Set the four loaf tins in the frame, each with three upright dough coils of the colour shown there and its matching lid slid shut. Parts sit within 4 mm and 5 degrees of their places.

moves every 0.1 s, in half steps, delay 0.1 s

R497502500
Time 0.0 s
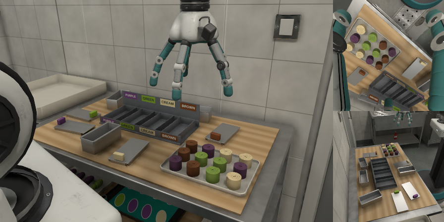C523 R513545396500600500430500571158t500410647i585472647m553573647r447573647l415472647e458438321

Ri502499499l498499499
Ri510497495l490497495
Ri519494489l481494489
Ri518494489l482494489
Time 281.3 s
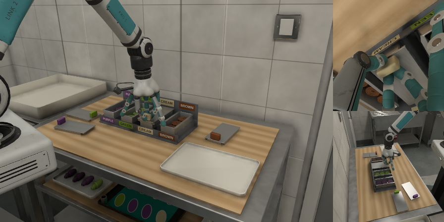C523 R480603484505600502555495583013t500483648i597469642m508511646r493511647l410471645e432473422

Rt500500499m501501500
Rt500498499m502502500r498502500
Rt500495499i505498497m504505500r496506500l493498496
Rt500493499i509497493m505506500r495507500l487496492
Rt500496499i510496492m504506500l487496492
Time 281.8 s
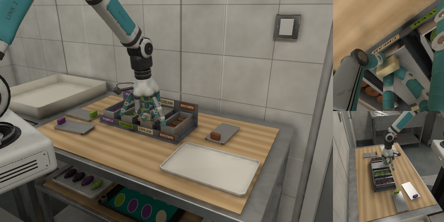C523 R480603484505600503555495583021t500479647i601467639m510514646r490514646l406470643e432473421

Rt500499500i508497493m502504501l488496491
R503494500t500501500l489496491
R503474500
R493454501500504500500i504499497
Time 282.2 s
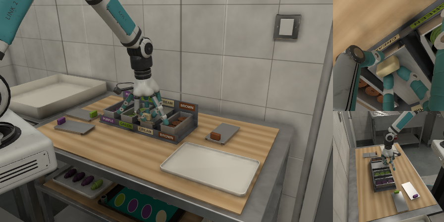C523 R480602484505600503555495583029t500477646i608465634m513518647r487518647l391465632e431472420

R469444506500518503500i506498494l498499498
R442450513500534503500i504499496
R417468519500542503500i503499497
R401486524501544504500l499500499
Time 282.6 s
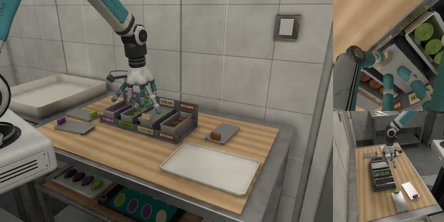C523 R471591486505600502568495573030t500477646i612464630m513519647r487518647l388463630e423467416

R394496525501544504500
R394500525501546504500
R394500522500546503500
R394500522500546503500
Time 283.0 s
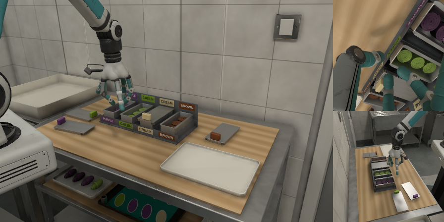C523 R448590491504600502589496546030t500477646i613463629m513519647r487518647l387463629e414464416

R393502524501546504500
R394502525501546504500
R396502524500546506500
R396502524500546506500
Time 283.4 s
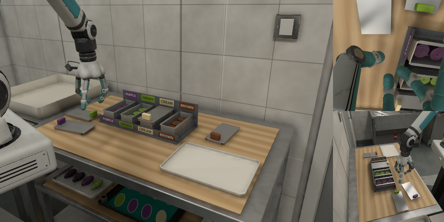C523 R424590497503600501599497514030t500477646i613463629m513519647r487518647l387463629e407464417

R394504525500544503500
R398510524500544503500
R405524522500544503500
R422538519500540503500
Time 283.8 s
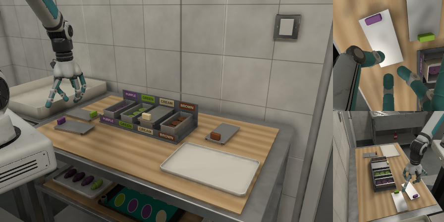C523 R401591502502600500598498481030t500477646i613463629m513519647r487518647l387463629e400466422

R449548512500532503500
R477544506501524504500
R494524500
hold
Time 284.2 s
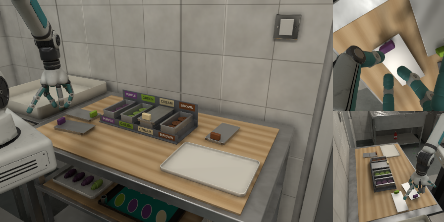C523 R391600504500600500592500460030t500477646i613463629m513519647r487518647l387463629e397470428

R503500500
R504500501500500500500
hold
hold
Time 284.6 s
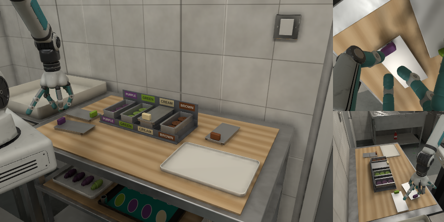C523 R391600504500600500592500460030t500477646i613463629m513519647r487518647l387463629e397470428

R503526500
R501552501
R501562501
R501554501t500501500m499498500r501498500
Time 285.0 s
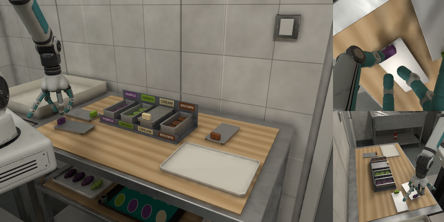C523 R391607505500600500592500460030t500477646i613463629m513519647r487518647l387463629e397473433

R503540500t500505500m497495500r503496500
R504528499r503496500
R504514499t500505500m497495500r503496500
Rt500505500m496495500r503496500
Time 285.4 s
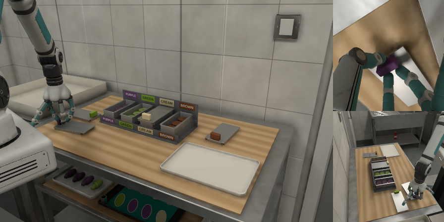C523 R391615505500600500592500460021t500481647i613463629m511515647r489515647l387463629e397476436

Rt500505500m496495500r503496500
Rt500501500m496495499r503495500
R503502500t500499500m499498499r504495500
Rt500506497i499500501m497495497r503496497l501500501
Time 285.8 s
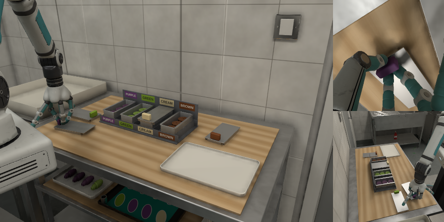C523 R391615505500600500592500460013t500483647i613463629m508511648r492511648l387463629e397476436

Rt500515492i495502505m493490493r506492493l504501504
Rt500522487i494502505m489485489r509487489l506502505
Rt500522486i494502505m489484488r510485488l506502505
Ri494502505m490483488l506502505
